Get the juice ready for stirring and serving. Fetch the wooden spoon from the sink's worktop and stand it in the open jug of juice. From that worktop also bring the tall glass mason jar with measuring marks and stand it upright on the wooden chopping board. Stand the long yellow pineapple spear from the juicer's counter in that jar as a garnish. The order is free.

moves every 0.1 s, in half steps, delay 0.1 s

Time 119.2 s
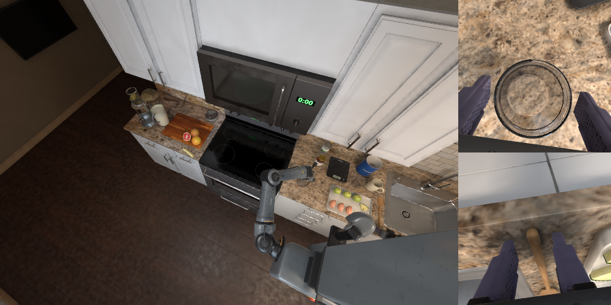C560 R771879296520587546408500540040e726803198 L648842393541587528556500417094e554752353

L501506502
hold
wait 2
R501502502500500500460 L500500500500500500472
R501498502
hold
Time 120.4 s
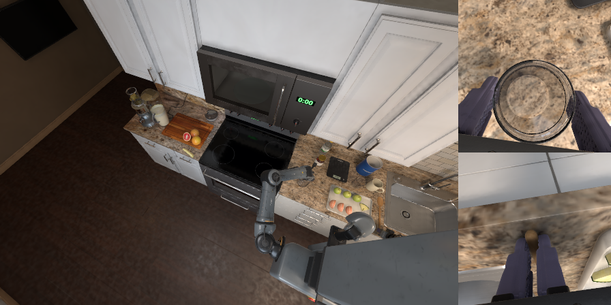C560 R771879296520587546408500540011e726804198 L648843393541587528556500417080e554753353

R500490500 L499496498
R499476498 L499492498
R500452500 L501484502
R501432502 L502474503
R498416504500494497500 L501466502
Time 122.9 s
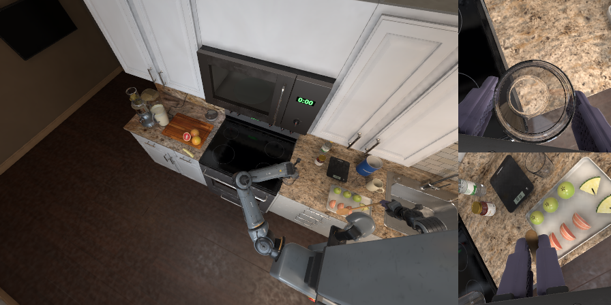C560 R722783324510581557559541431011e734755219 L607811386541587528556500417080e511736343

R434432539498436460500e473416524 L453480492
R438432537498438460500e468416520 L457482494
R441438534498440460500e463418516 L465486495
R452450526500452468500e465432510 L476488497
R468466517502468479500e473454504 L484492499
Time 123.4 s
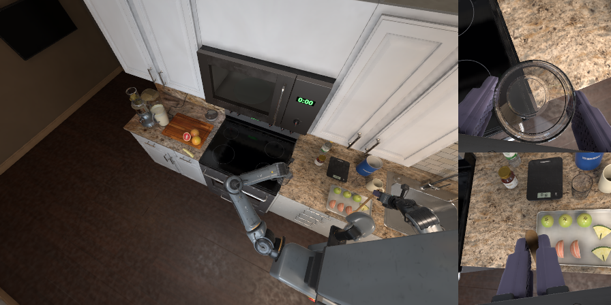C560 R705765334507579560597508479011e726733226 L596807384541587528556500417080e499738338

R482482510502484489500e484474502 L492494499
R493492505
R501498502500498500500 L500498500
hold
R500500500
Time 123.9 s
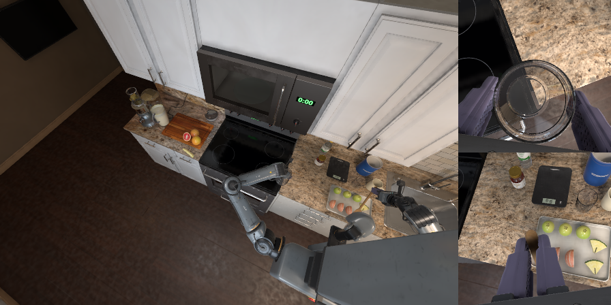C560 R702762336506579561599501490011e722726226 L594806384541587528556500417080e497738337

hold
R500500500499502498500
hold
R500500500500500500500 B500503500
B500507500
B501512500
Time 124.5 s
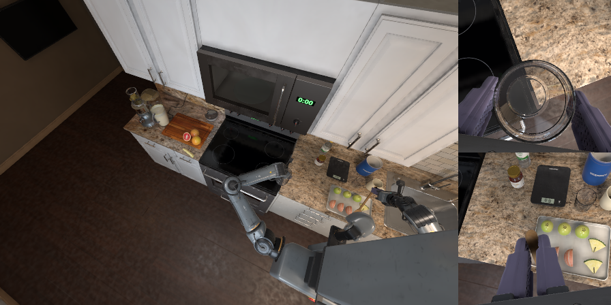C560 R702762336507579561599500489011e722726227 L594806384541587528556500417080e497738337

B501517500
B502521500
R498500501 B502526500
B502530500
B502534499
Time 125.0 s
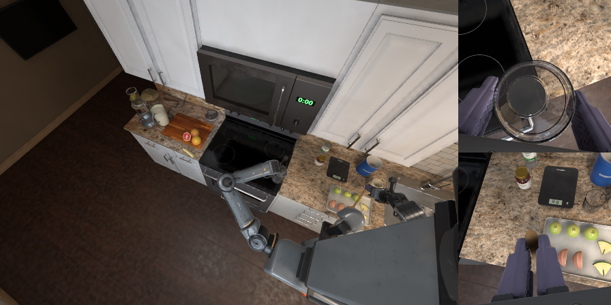C560 R693762341506579561599500489011e713726232 L586806389541587528556500417080e488738342

B502537499
B503541500
B503545500
B503549500
B503552500
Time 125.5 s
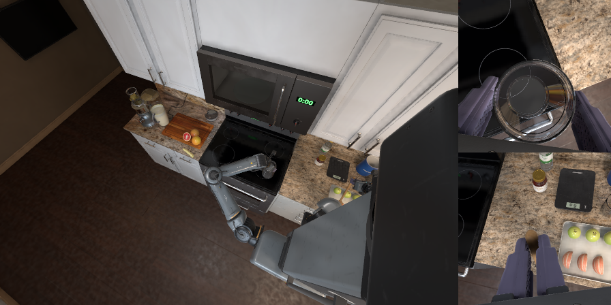C560 R674762351507579561599500489011e694726242 L567806400541587528556500417080e469738353

B504555500
B504558499
B504561499
B504563500
B504565500
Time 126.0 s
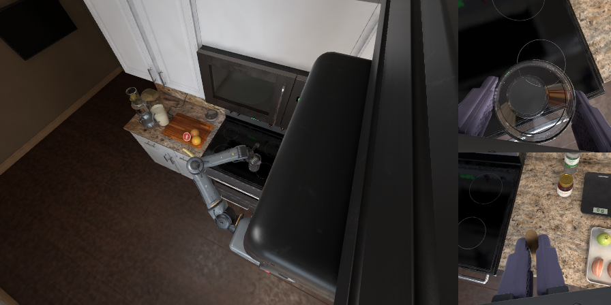C560 R647762367507579561599500489011e667726258 L540806416541587528556500417080e442738369

B504567499
B505569499
B505571500
B505572500
B505572499
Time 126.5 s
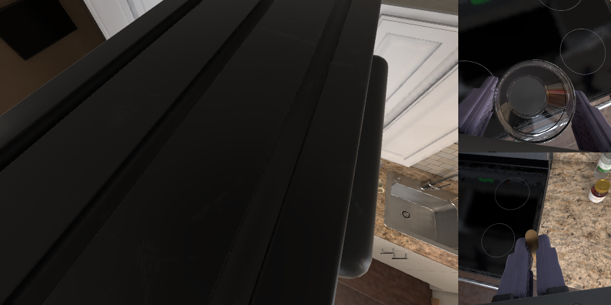C560 R614762386507579561599500489011e634726276 L507806435541587528556500417080e410738388

B505573499
B504574500
B504574500
B505573499
B505572499
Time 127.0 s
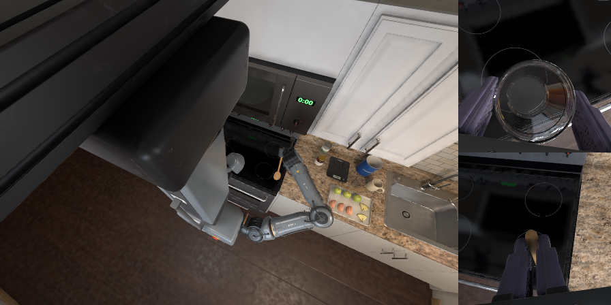C560 R579762406507579561599500489011e598726297 L472806455541587528556500417080e374738409

B505571500
B505571500
B505570499
B504568499
B504566500
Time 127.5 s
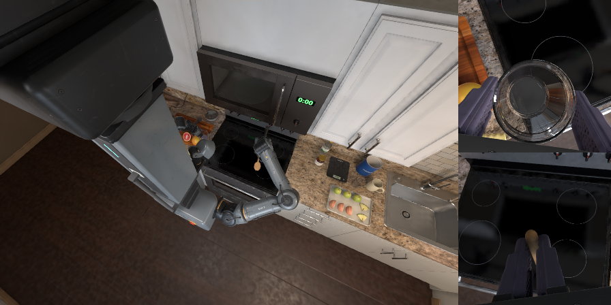C560 R545762426507579561599500488011e564726317 L438806475541587528555500417080e340738429

B504564500
B504561500
B504558499
B504556499
B503553500
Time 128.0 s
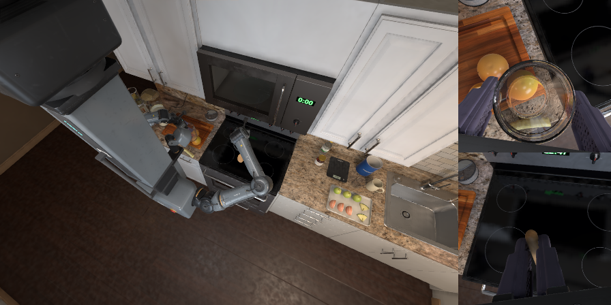C560 R515762443507579561599500488011e534726334 L407806493541587527555500417080e310738447

B503550500
B503546500
B503542500
B503538500
B502534499
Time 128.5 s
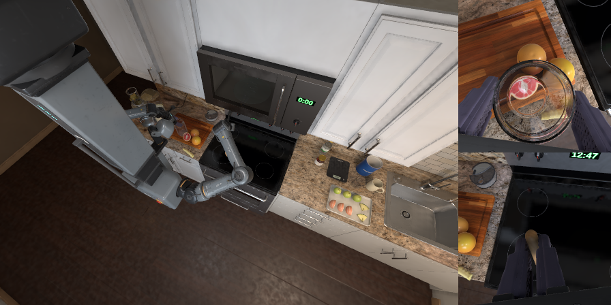C560 R491762457507579561599500488011e510726348 L384806507541587527555500417080e287738461

B502531499
B502526500
B501522500
B501517500
B501513500
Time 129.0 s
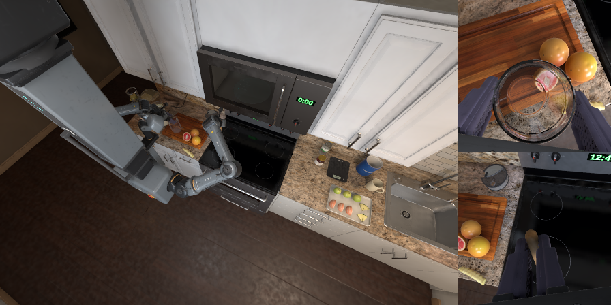C560 R477762465507579561599500488011e496726356 L370806515542587527555500417080e273738469

B501509500
hold
hold
hold
hold
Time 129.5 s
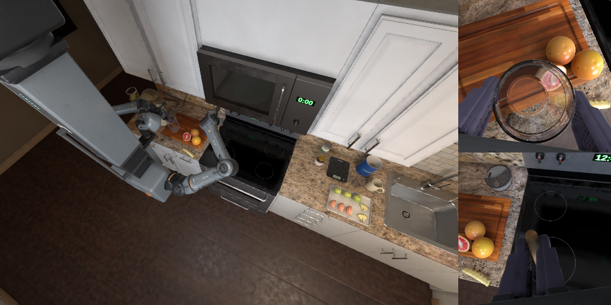C560 R474762467507579561599500488011e493726358 L367806517542587527555500417080e269738471

hold
L496504512
L492510527
L486518549
L480528565e503530515
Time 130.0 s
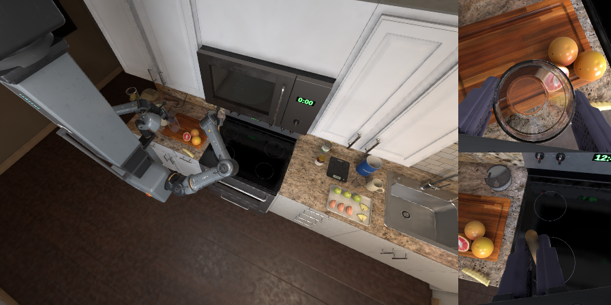C560 R474762467507579561599500488011e493726358 L366808520542587527555500417080e270739472

L481542567500498500500e509536520
L485554559e513528518
L496566542
L501576529
L504572517
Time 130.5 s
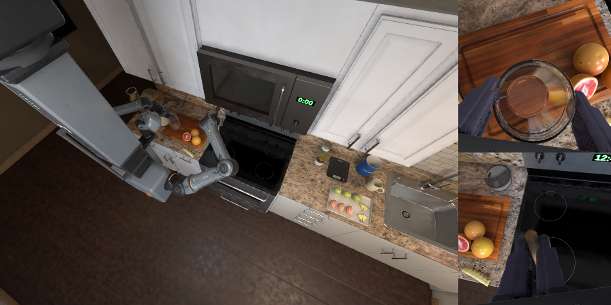C560 R474762467507579561599500488011e493726358 L363821536541587528556500417080e272747476

L504560509e510536515
L503542505e501532509
L501530502e501518504
L500516500
L502512499500500500514
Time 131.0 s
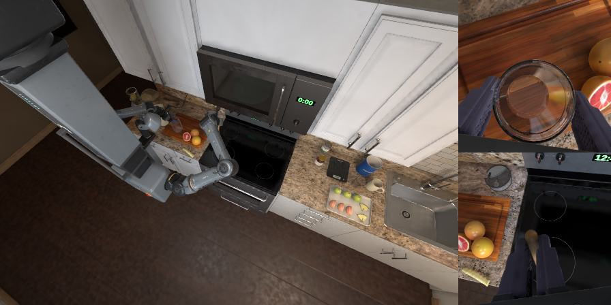C560 R474762467507579561599500488011e493726358 L363837538541587528556500417080e275755480

hold
hold
hold
L497502500
hold
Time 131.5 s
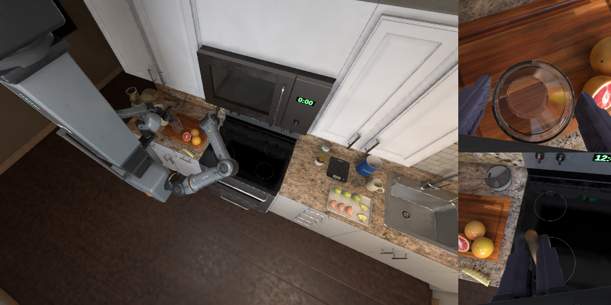C560 R474762467507579561599500488011e493726358 L364838538541587528556500417094e275755480

hold
hold
L495488496
L490474490
L490458482502502503500
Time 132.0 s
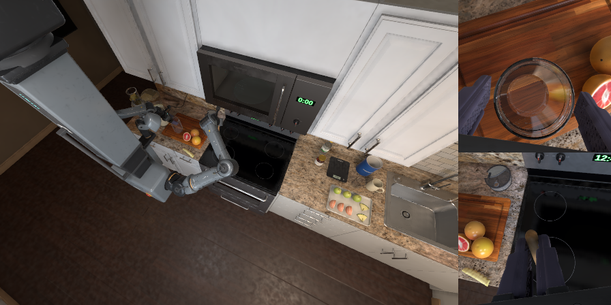C560 R474762467507579561599500488011e493726358 L363837538541587528556500417094e274755480

L493454473503506508460
L517464458507516517460
L543484443511524526460
L563498433512528531500e581452521
L567506428511532534465
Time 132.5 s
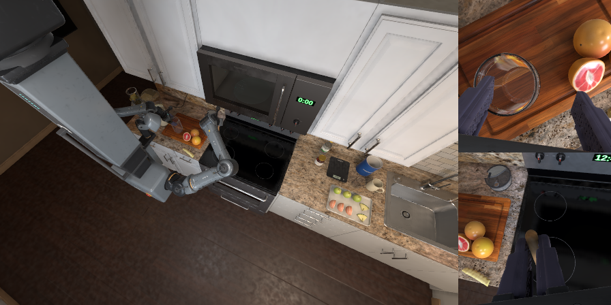C560 R474762467507579561599500488011e493726358 L368828526532590529543514411080e277749479

L565516425511534536500
L558526423508534536500
L553536419505534535500
L547540421504534537500
L543544418502534538500e632490490
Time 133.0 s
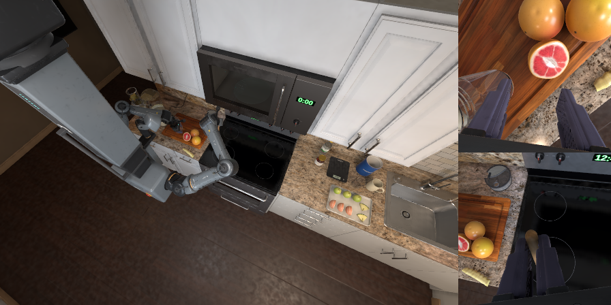C560 R474762467507579561599500488011e493726358 L384835505510595530504530405052e307739483

L543544418501534536500e633498480
L544544417498534536500e630510472
L543546416495534535500e627520465
L544544417494534536500e630514448
L543544418493534535500e628512432
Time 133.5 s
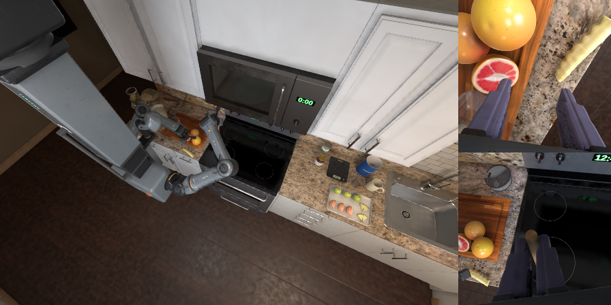C560 R474762467507579561599500488011e493726358 L396848482486595530463523410052e343740477

L542544421491532533500e616526428
L539546426490530531500
L530554442490522524500
L520560462494514516500e552562466
L509552481497508507500
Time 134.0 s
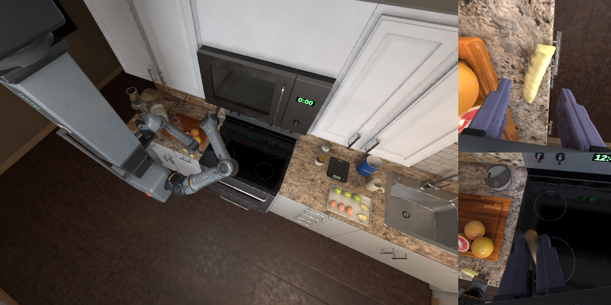C560 R474762467507579561599500488011e493726358 L406861463468590528437502422052e373749459

L502538496
L500518503500500500500
hold
hold
L500500500
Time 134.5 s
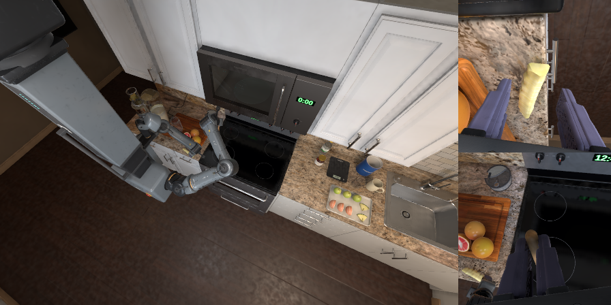C560 R474762467507579561599500488011e493726358 L407868462466590528436500424052e377757457

L500502500
L497506502
L492510506
L485520510500502500500
L482530513
L480532514500502500500
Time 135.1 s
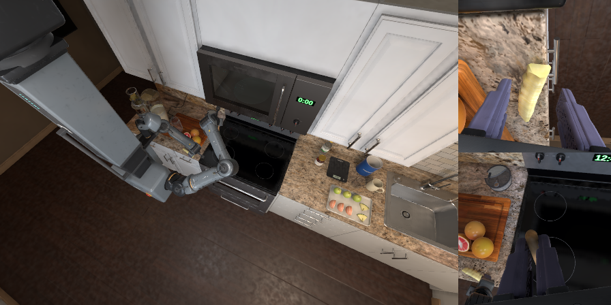C560 R474762467507579561599500488011e493726358 L404872463467590528435500424052e376759458

L485530513500502500500e488528518
L491526509e488530518
L495522503e494528509
L498516501
L498510501
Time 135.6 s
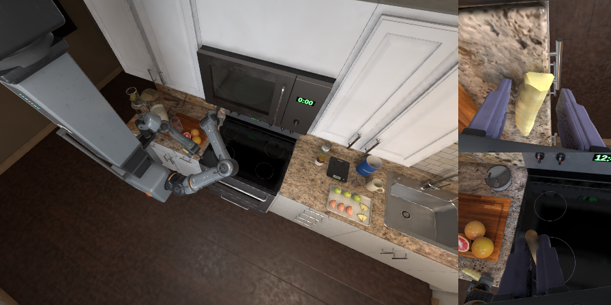C560 R474762467507579561599500488011e493726358 L401879466467590529434500425052e374766462

hold
hold
L500500500500502500472
L500498500
L500498500500500500500
hold
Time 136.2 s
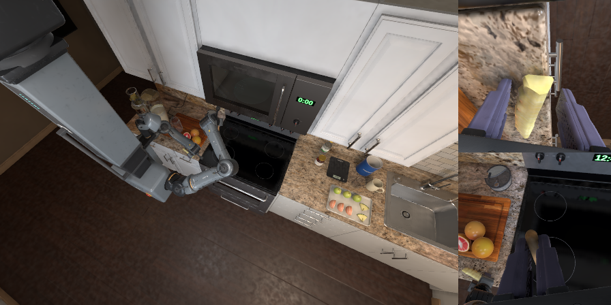C560 R474762467507579561599500488011e493726358 L401880466467590529434500425052e374767462

hold
hold
hold
hold
L497488502500500500497
